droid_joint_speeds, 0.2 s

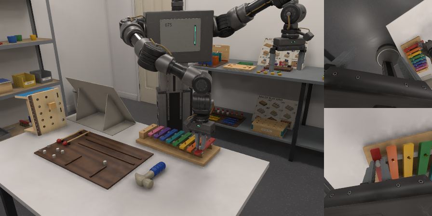R joints 78 -7 -113 60 -66 0 24, 536 5 75, 0 0 -100, -69 -72 0, 15. L joints 129 38 -130 97 -72 28 143, 536 354 401, 0 0 -100, 0 -100 0, 110. Torso joints 816. Base. Camera 1507 -284 643, -93 12 -36, 14 99 -3

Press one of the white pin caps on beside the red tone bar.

[0.00, 0.00, 0.00, -0.01, 0.00, 0.00, 0.00, 0.79, 0.00, 0.00, 0.00, 0.00, 0.00, 0.00, 0.00, 0.00, 0.000, 0.000, 0.000, 0.00]
